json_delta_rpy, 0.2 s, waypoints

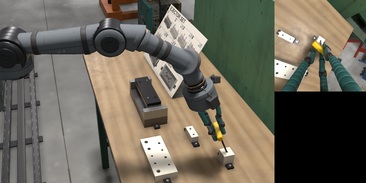R 817 -181 135, 37 -11 -92, 90 -21 39, 26. Base. Camera 335 -1057 966, 19 80 -56, 97 -25 -2

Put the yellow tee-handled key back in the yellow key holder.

{"arm": {"position": {"x": 0.5, "y": -4.5, "z": -3.9}, "rotation": {"roll": -0.4, "pitch": 0.8, "yaw": -0.5}, "grip": 0.00}, "base": {"forward": 0.0, "left": 0.9, "turn_left": 0.0}}
